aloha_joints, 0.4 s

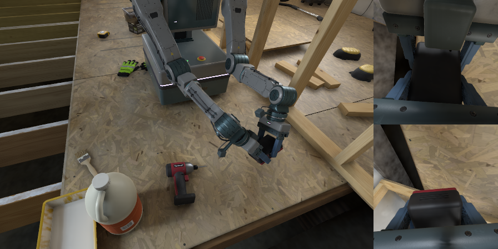R joints 49 -12 43 33 -67 81, 808 39 176, 32 65 -69, -91 0 -42, 75. L joints 44 -11 61 6 -79 -87, 800 68 192, 40 -27 -87, -91 0 -42, 75. Torso joints 80. Camera 1085 -377 773, -63 25 -73, 33 94 3
[0.766, -0.192, 1.058, 0.098, -1.375, -1.523, 0.68, 0.848, -0.210, 0.749, 0.568, -1.165, 1.420, 0.68, 0.080]

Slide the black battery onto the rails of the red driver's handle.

[0.769, -0.192, 1.057, 0.099, -1.377, -1.522, 0.59, 0.846, -0.211, 0.754, 0.566, -1.169, 1.424, 0.90, 0.080]
